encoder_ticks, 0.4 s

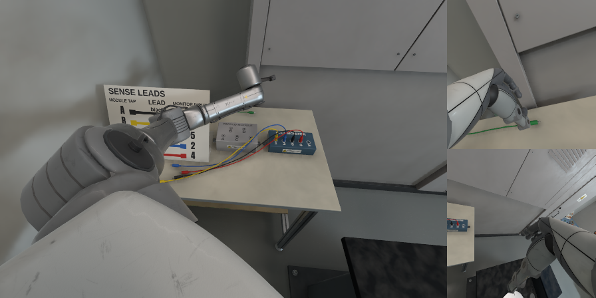R joints 94 62 -45 107 -100 103 -117, 544 -143 558, 0 0 -100, 100 0 0, 104, tips 9 -10 133, 25 112 135, 7 113 135, -11 113 131. L joints 32 44 -25 74 10 -62 84, 776 529 144, 34 -5 -94, -59 -79 -17, 13, tips 16 -30 122, 18 -72 123, 7 -47 80, -11 -44 71. Torso joints 862. Base. Head 46 51. Camera 110 56 705, 44 45 -77, 72 -70 0
3115,2751,1535,3270,912,3224,712,104,9,-10,133,25,112,135,7,113,135,-11,113,131,2413,2553,1759,2892,2166,1346,3001,13,16,-30,122,18,-72,123,7,-47,80,-11,-44,71,862,0,0,2048,2569,2623

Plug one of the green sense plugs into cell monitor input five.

3115,2751,1535,3269,911,3224,711,104,9,-10,133,25,112,135,7,113,135,-11,113,131,2370,2496,1836,2769,2157,1513,3113,13,16,-30,122,18,-72,123,7,-47,80,-11,-44,71,862,0,0,2048,2568,2623
